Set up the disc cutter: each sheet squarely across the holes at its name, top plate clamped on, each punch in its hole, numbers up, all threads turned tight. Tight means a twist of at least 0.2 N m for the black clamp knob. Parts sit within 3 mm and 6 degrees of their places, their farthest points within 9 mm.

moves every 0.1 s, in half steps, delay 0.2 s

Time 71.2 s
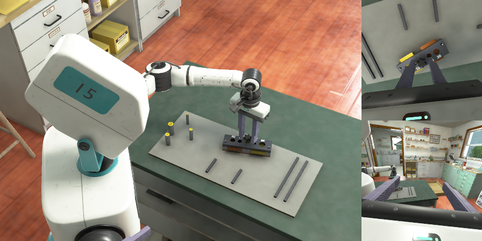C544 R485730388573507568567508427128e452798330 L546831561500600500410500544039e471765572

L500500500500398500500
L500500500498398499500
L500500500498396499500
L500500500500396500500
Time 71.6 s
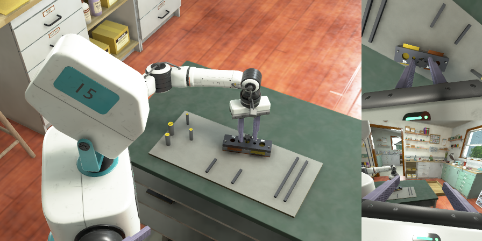C544 R485730388573507568567508427128e452798330 L546831561500600500403500477039e471766572

L501500498500398500500
L501500498500398500500
L500500500500396500500
L500500500500396500500
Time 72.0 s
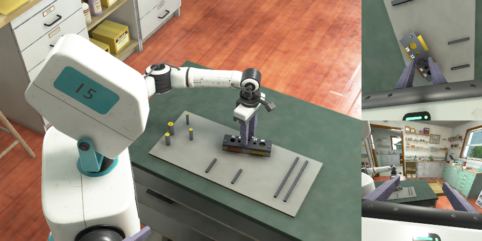C544 R485730388573507568567508427128e452798330 L546831561500600500448500415039e471767572

L500500500500398500500
L500500500500398500500
L500500500500396500500
L500500500500396500500
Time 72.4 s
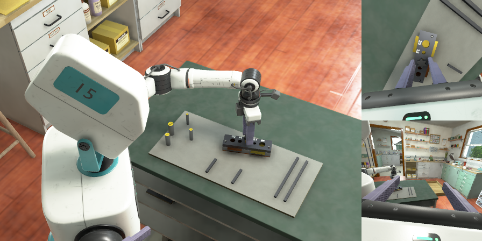C544 R485730388573507568567508427128e452798330 L546831561501600500533500405039e471768572

L500500500500398500500
L500500500500398500500
L500502500500398500500
L500502500500396500500
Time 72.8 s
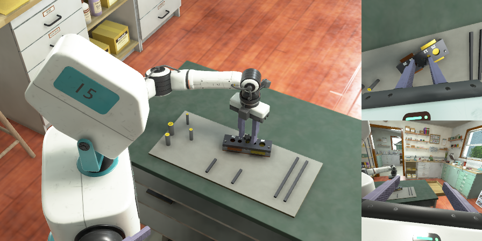C544 R485730388573507568567508427128e452798330 L546831561501600500590500456039e471770571

L500500500500396500500
L500500500500398500500
L500500500500404500500
L499500502500440500500
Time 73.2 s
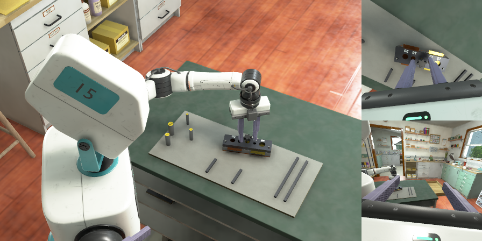C544 R485730388573507568567508427128e452798330 L546831561500600501597500523039e471771571

hold
hold
L500500500500500500477
hold
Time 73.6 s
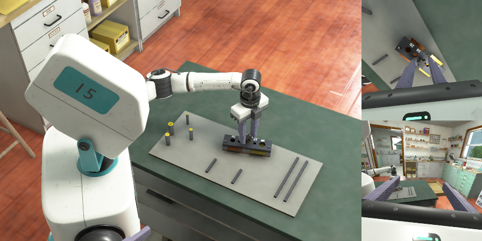C544 R485730388573507568567508427128e452798330 L546831561500600501583499556039e471772571

hold
hold
hold
hold
hold
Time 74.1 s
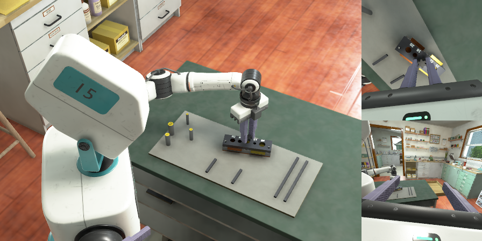C544 R485730388573507568567508427128e452798330 L545831561500600501583499556024e471772571

hold
L500500500500544500500
L500500500500590500500
L500500500500606500500
L500500500500606500500
L500500500500606500500
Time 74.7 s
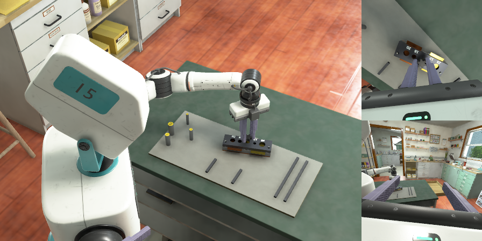C544 R485730388573507568567508427128e452798330 L545831561500600501597500526024e471771571

L501500498500606500500
L500500500500606500500
L500500500500606500500
L500500500500606500500
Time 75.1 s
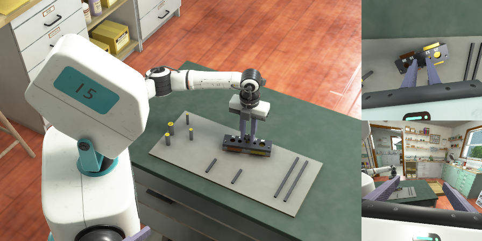C544 R485730388573507568567508427128e452798330 L546831561501600500586500448024e471770571

L500500500500606500500
L500500500500606500500
L500500500500606500500
L500500500500606500500
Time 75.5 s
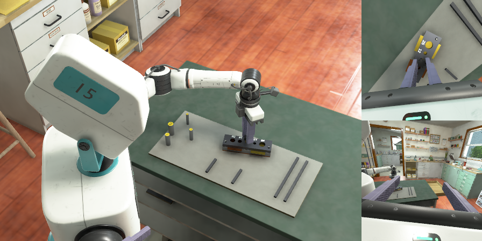C544 R485730388573507568567508427128e452798330 L546831561500600500512500401024e471768572

L500500500500604500500
L500500500500604500500
L500500500501606498500
L500500500501606498500
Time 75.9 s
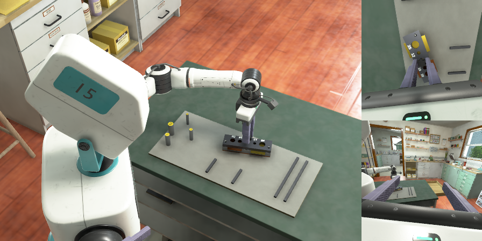C544 R485730388573507568567508427128e452798330 L546831561500600499437499422024e471767572

L500500500501606498500
L500500500501606498500
L500500500501606498500
L500500500501606498500
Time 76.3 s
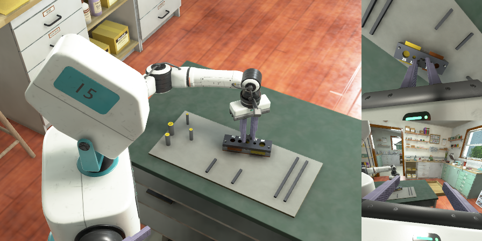C544 R485730388573507568567508427128e452798330 L545831561499600500400499491024e472766572

L500500500500606500500
L500500500498606499500
L500500500498606499500
L500500500498606499500
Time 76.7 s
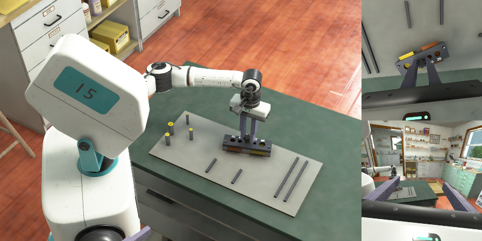C544 R485730388573507568567508427128e452798330 L545831561499600500425499566024e472765572

L500500500498600499515
L500500500498562499500
hold
hold
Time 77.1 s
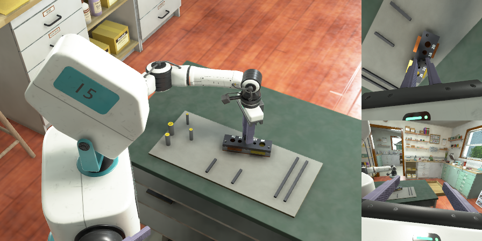C544 R485730388573507568567508427128e452798330 L545831561499600501489499599026e472764572

L500500500500500500500
hold
hold
L500500500500456500500
L500500500500410500500
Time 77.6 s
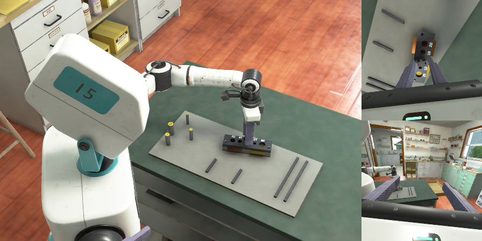C544 R485730388573507568567508427128e452798330 L545831561499600500493500600039e471764572

L500500500500394500500
L500500500500394500500
L500500500500394500500
L500502500500394500500
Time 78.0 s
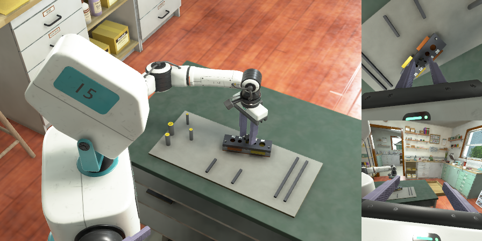C544 R485730388573507568567508427128e452798330 L545831561500600500428500569039e471765572

L500500500500394500500
L501500498498394499500
L501500498498394499500
L500500500500394500500
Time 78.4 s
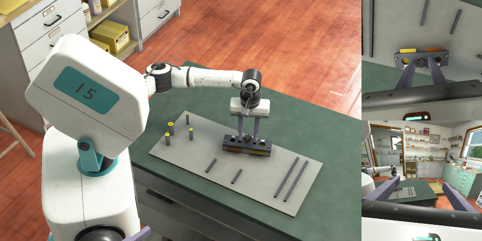C544 R485730388573507568567508427128e452798330 L546831561500600500400500496039e471766572

L500500500500394500500
L500500500500394500500
L499500502500394500500
L500500500500394500500
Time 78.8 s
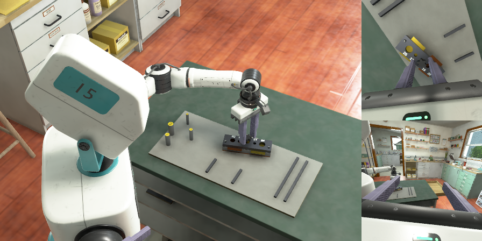C544 R485730388573507568567508427128e452798330 L545831561500600499427500432039e471767572

L500500500500394500500e502496501
L500500500500396500500
L500500500500394500500
L500500500500394500500
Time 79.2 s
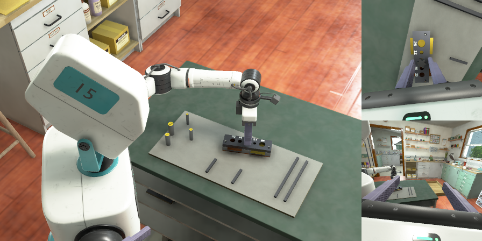C544 R485730388573507568567508427128e452798330 L546831561500600500508500400039e471767572

L500500500500394500500
L500500500500394500500
L500500500500394500500
L500500500500394500500
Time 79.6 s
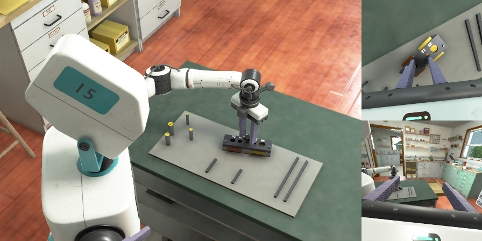C544 R485730388573507568567508427128e452798330 L545831561500600500578500437039e471769572

L500500500500394500500
L500500500500394500500
L500500500500394500500
L500500500500402500500
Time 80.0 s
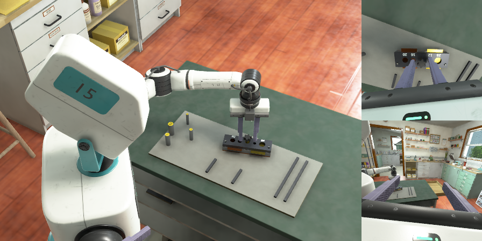C544 R485730388573507568567508427128e452798330 L545831561500600501599500513039e471770571

L500500500500440500500
L500500500500480500500
hold
L500500500500500500477
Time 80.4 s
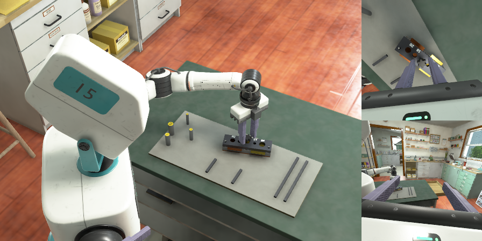C544 R485730388573507568567508427128e452798330 L545831561500600501583499556039e471771571

hold
hold
hold
hold
hold
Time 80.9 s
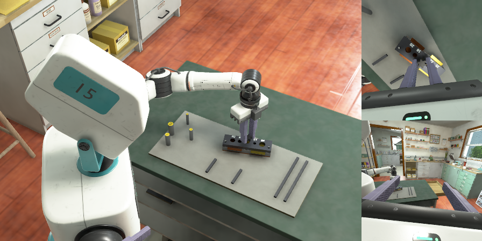C544 R485730388573507568567508427128e452798330 L545831561500600501583499556025e471771571

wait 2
L500504500500522500500
L500508500500558500500
L500514500500584500500
L500516500500592500500
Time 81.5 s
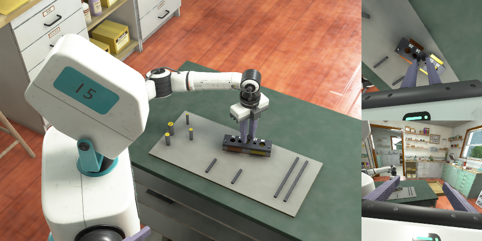C544 R485730388573507568567508427128e452798330 L545831561500600501589499546024e471771571

L500518500500592500500
L500520500500594500500
L500520500500594500500
L500520500499594502500
